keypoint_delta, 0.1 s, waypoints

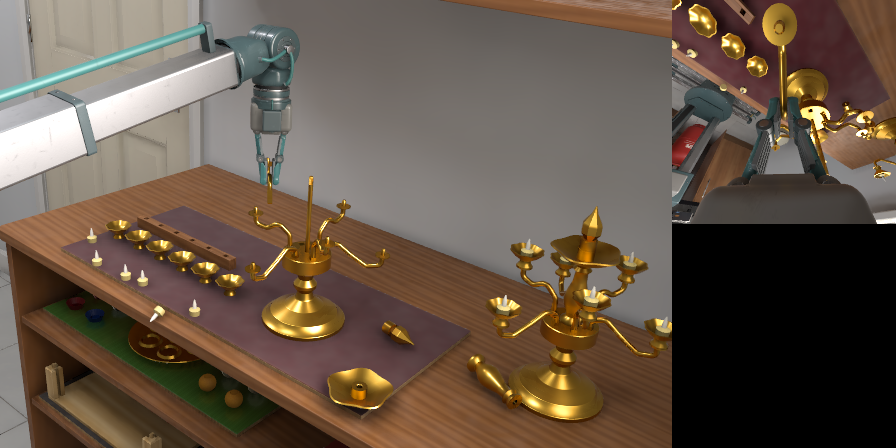R -88 480 1270, 1 100 -7, 99 0 12, 7. Base. Camera 721, 3 41 91, 100 -7 0

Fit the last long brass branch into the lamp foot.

R555479450513500491496500498 B500500500
